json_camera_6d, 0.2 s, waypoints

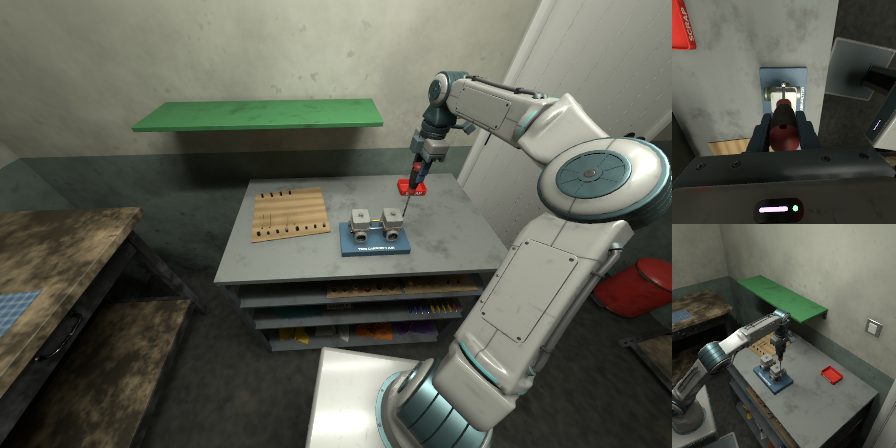R 241 -145 662, -6 70 71, 13 71 -69, 31. Camera 672, 0 -69 -72
{"arm": {"position": [0.241, -0.145, 0.662], "rotation": [0.989, -0.052, 0.136, 0.132, 0.713, -0.688], "gripper": 0.031}}

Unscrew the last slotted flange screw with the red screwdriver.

{"arm": {"position": [0.239, -0.143, 0.660], "rotation": [0.933, 0.293, -0.209, -0.357, 0.673, -0.648], "gripper": 0.023}}
